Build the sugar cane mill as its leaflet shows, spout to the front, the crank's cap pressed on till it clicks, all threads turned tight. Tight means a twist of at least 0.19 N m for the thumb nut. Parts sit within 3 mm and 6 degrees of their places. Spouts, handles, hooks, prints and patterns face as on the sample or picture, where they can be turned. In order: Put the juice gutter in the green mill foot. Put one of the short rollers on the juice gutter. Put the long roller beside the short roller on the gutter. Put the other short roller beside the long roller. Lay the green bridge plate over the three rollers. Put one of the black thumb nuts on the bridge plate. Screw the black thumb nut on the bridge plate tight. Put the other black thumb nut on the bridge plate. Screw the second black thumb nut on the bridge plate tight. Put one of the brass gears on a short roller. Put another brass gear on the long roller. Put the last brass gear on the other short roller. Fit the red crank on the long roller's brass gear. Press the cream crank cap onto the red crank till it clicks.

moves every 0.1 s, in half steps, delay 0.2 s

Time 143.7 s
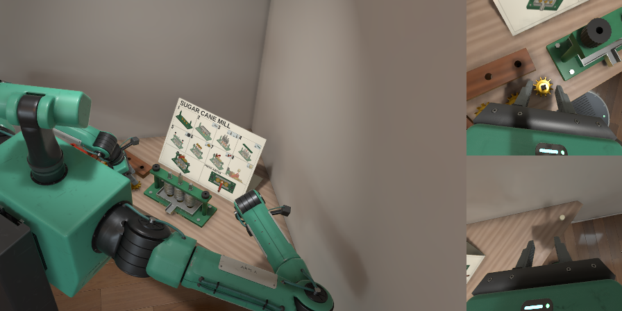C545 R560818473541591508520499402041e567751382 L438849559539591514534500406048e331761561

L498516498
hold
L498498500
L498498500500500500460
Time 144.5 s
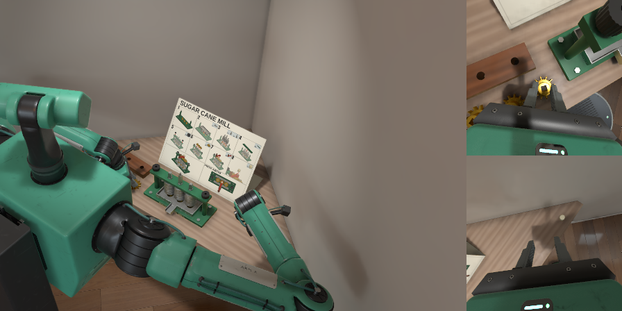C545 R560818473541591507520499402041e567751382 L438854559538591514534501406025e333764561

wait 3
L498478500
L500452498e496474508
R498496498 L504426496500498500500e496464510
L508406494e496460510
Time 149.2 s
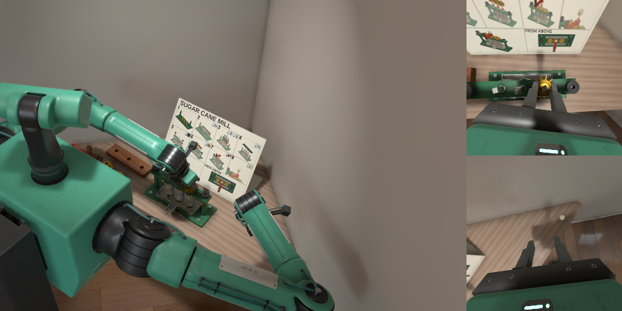C545 R560818472541591508520499402041e567751382 L493826536528591531573501432025e396764562

hold
hold
L498498500
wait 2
L496484496
L492472492
L479468473e502484504
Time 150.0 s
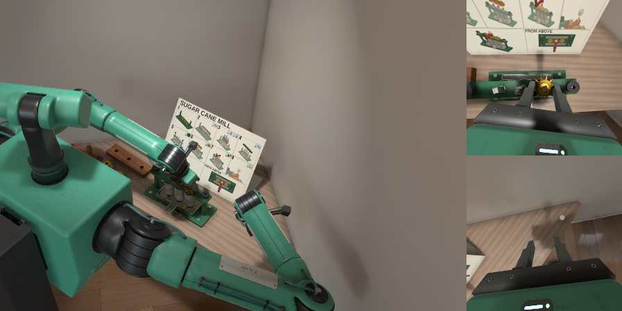C545 R560818473541591508520499402041e567751382 L493826536528591531573501432039e396764562

L464470454
L448476455
L435488473500502500500
L420502504500504502500
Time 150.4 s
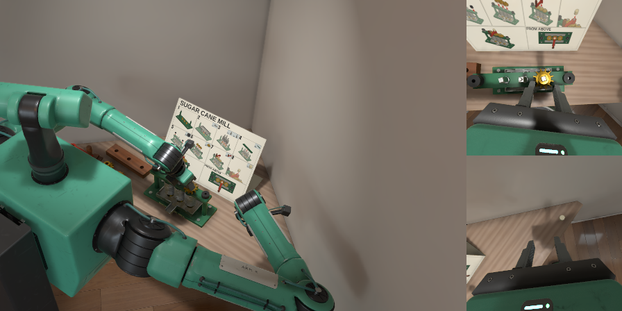C545 R561818473541591508520499402041e567750382 L489820530528591531573501432039e395762563

L410514532500506502500
L412522546500506500500e395488521
L413524552500506500509
L417524556498506500500
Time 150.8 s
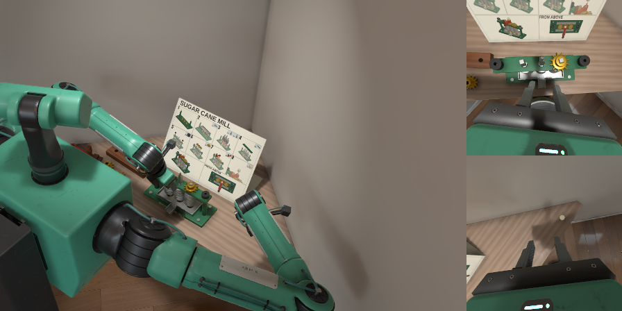C545 R560818473540591508520499402041e567751382 L473820530528591530571501430039e381762566

L421528556498506500500
L421528556500504500500e400486493
L421528558500504500500e402480489
L423530560500506500500e407482484
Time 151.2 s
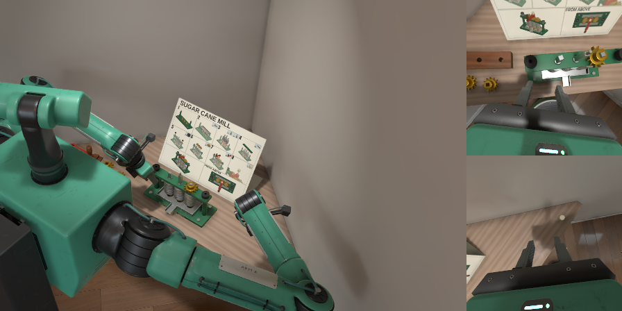C545 R560818472541591508520499402041e567751382 L455826542530591528568500426048e356759568

L423532560500506500500e413482480
L423536558500506500500e419480478
L427536555500506500500
L434540549500504500500
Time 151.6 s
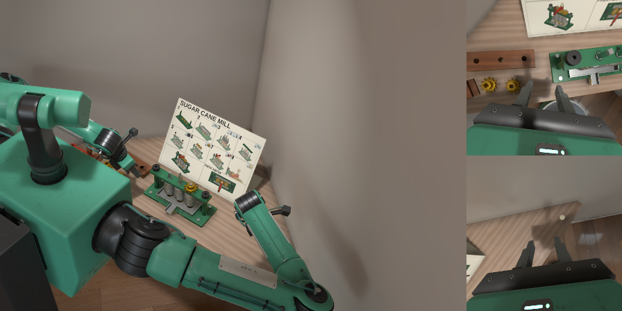C545 R560818473541591508520499402041e567751382 L438833556531591527565500424048e335755564

L446540539500504500500
L465536526
L481528513
L494516504
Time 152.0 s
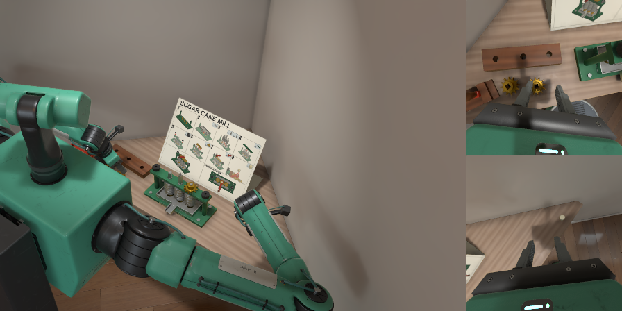C545 R560818473541591508520499402041e567751382 L423842567532591525561500421048e321753559

L498504498
hold
hold
hold
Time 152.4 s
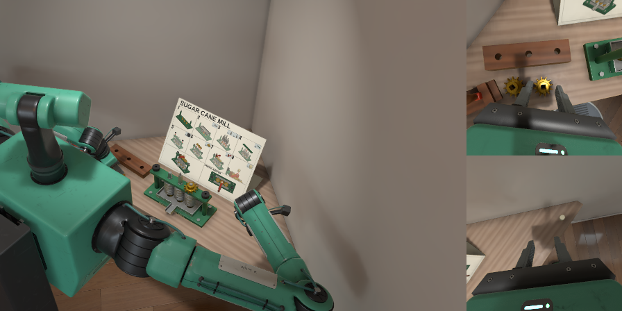C545 R560818473541591507520499402041e567751382 L421846569532592525561500421048e320754558

hold
hold
L500498498
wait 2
L500514500
L500530500
L500534498e516512505
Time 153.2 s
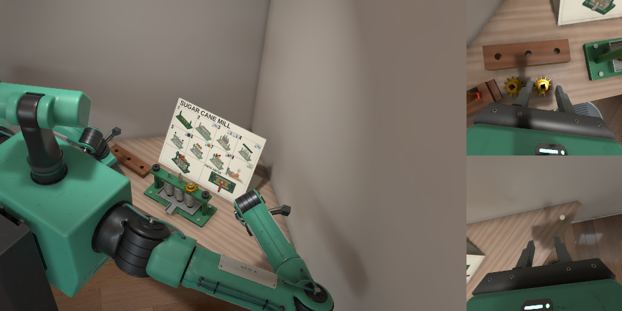C545 R560818473541591507520499402041e567751382 L421846568532592525561500421048e320754558

L500530498
L500516500
hold
hold
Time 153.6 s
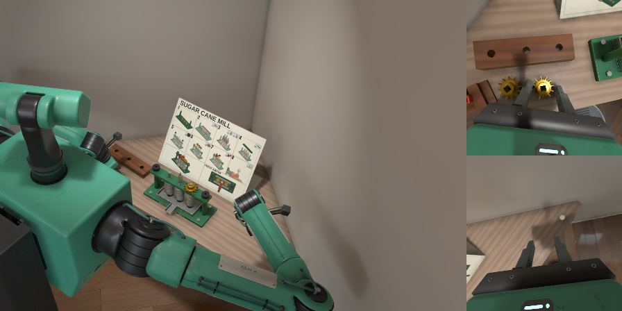C545 R560818473541591507520499402041e567751382 L422853568532591525561500421048e323757559

L498496498500500500460
L498498498500500500460
L498498498500500500463
hold
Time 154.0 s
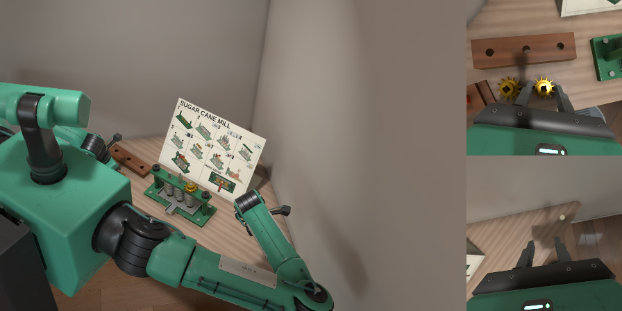C545 R560818473541591507520499402041e567751382 L422854569532592525561500421037e323757559

hold
hold
L500480498
L502458498
L508432494
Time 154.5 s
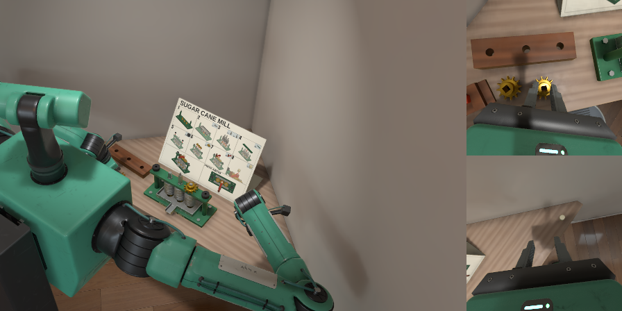C545 R560818473541591507520499402041e567751382 L421854568532592525561500421025e323757559

L517414489e498464508
L531410483
L545416478
L557424473
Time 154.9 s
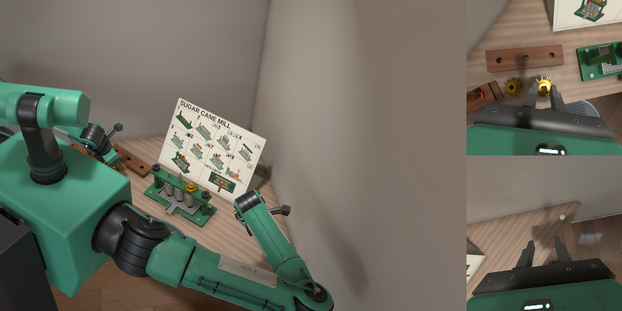C545 R560818473541591507520499402041e567751382 L424838567532592525561500421025e321752559

L568432469
L574442465e577492530
L578450464e585490530
L582456464e591492526
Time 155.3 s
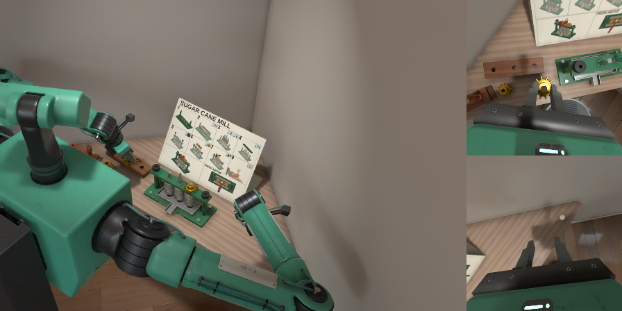C545 R560818473541591507520499402041e567751382 L438822561531592525561500421025e330748564

L582462462
L582466460
L584468460
L586472462e602498505
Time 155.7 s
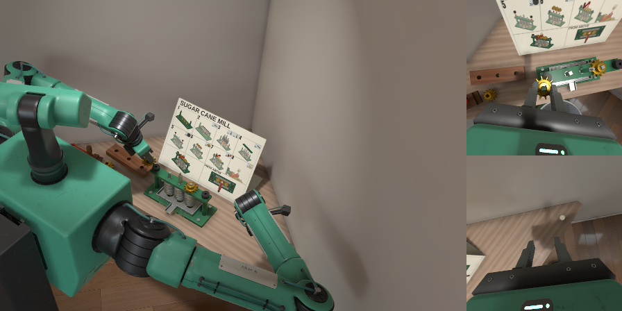C545 R560818473541591507520499402041e567751382 L456813553531592525561500421025e350747569

L586478462e598496501
L576488464e590500494
L563500471
L539512482
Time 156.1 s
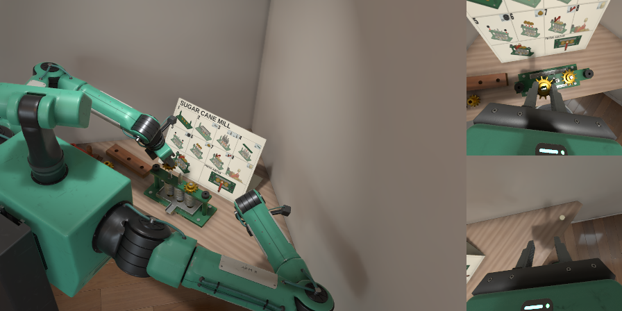C545 R561818473541591507520499402041e567751382 L476808545531592525561500421025e372747571

L514518491
L500512498
L496504500500500498500
hold
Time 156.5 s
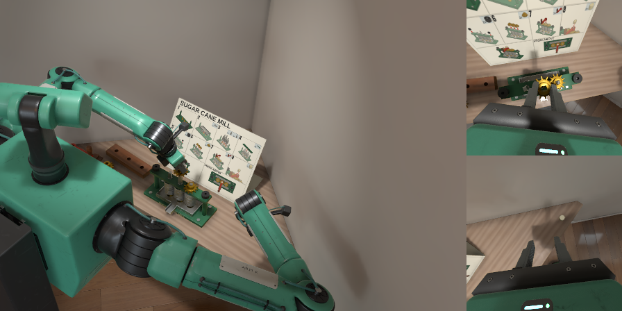C545 R561818473541591507520499402041e567751382 L484811541531592525561501421025e383749569

hold
hold
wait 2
L494496502
hold
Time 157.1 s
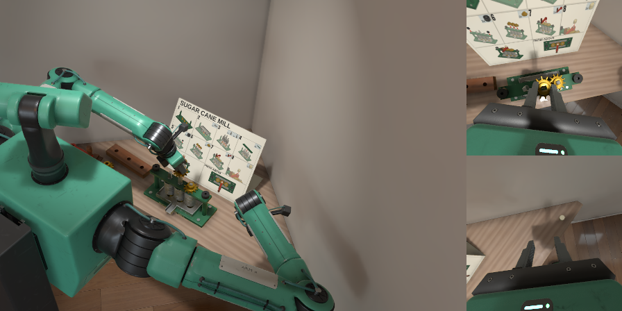C545 R561818472541591507520499402041e567751382 L484812541532591525561500421025e383750569

hold
L498498498
hold
L498500500
L498504500
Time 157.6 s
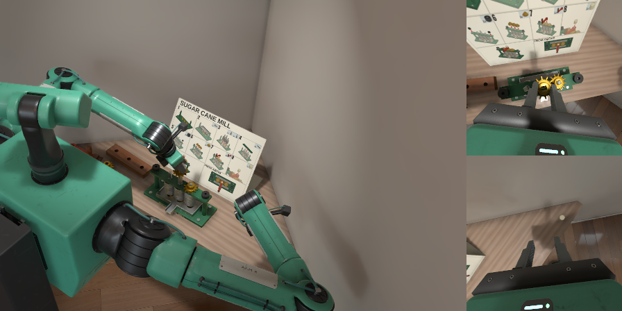C545 R560818473541591508520499402041e567751382 L483812542532591525561500421025e383749569

L498508500500502500500
L498508500
L498508500
L496508500
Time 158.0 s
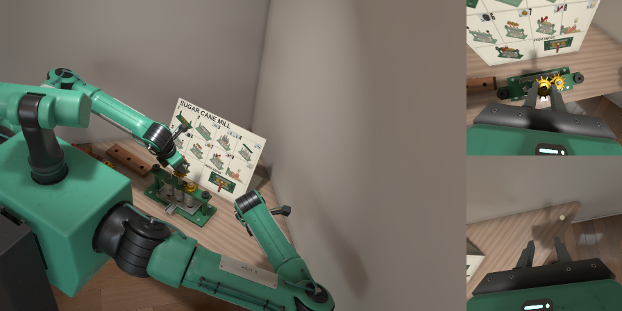C545 R560818473541591507520499402041e567751382 L484813542532591525561500421025e383750569

L496508498
L496508498
L498510498
L498510500
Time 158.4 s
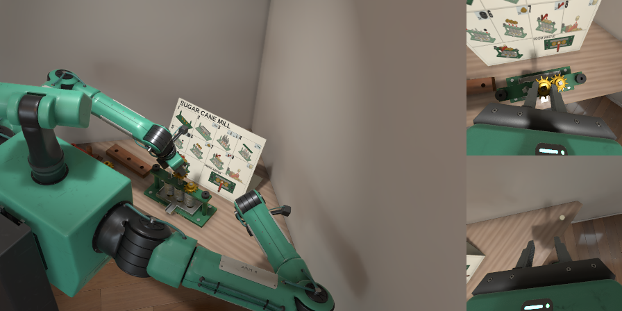C545 R560818473541591508520499402041e567751382 L484815542532591525561500420025e383752569

L496508500
L496508500
L498508500
L498508500
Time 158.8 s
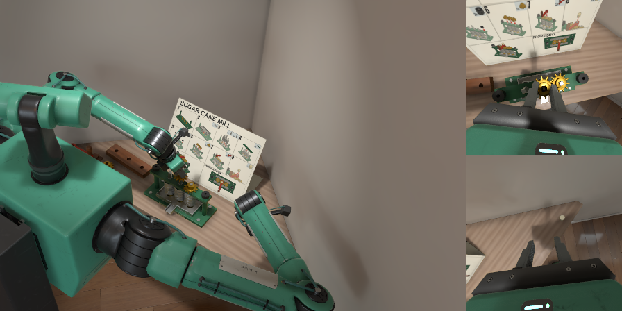C545 R560818473541591508520499402041e567751382 L484818542532591525561500420025e383753568

L496508500
L496508498
L496508498
L498508500
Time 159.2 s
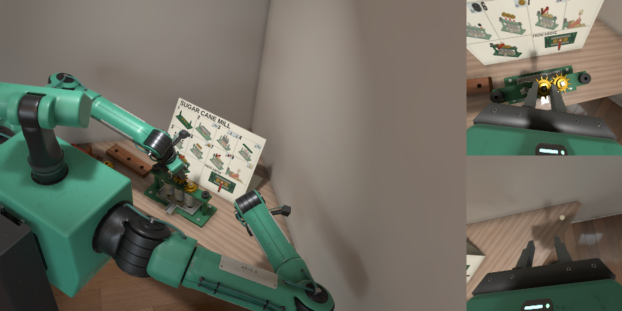C545 R561818473541591508520499402041e567751382 L484820542532591525561500420025e383754568

L498508500
L498508498
L496508498
L496508500e506500498
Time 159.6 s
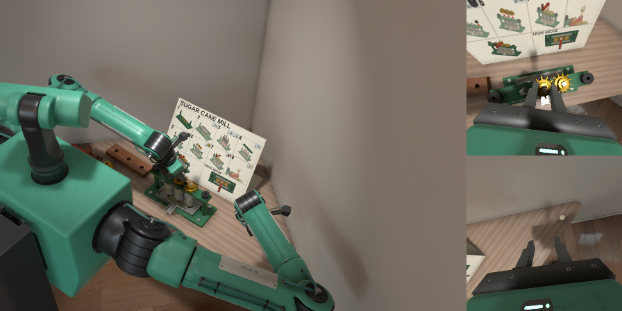C545 R560818473541591508520499402041e567751382 L484823542532591525561500420025e383756567

L498508500
L498508500
L496506500
hold
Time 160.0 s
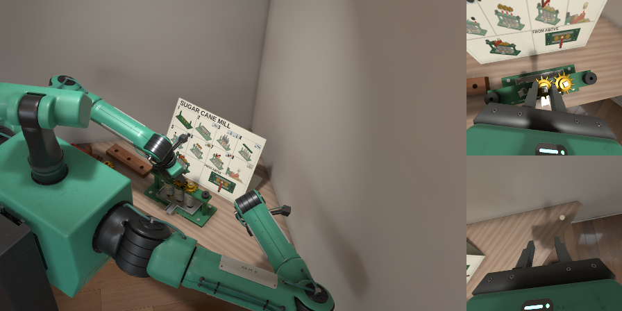C545 R560818473541591507520499402041e567751382 L484825542532591525561500421025e383756567

hold
hold
L498500500500500500514
hold
L498498498
